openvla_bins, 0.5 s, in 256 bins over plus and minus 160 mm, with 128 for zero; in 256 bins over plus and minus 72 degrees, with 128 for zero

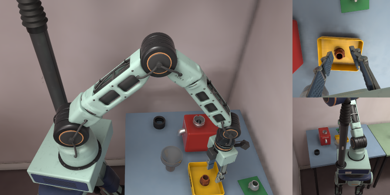R 268 291 1074, 1 71 70, 36 65 -67, 50. Base. Camera 1049, 0 -72 -70

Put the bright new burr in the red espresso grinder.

228 134 116 128 154 154 93 128 128 128
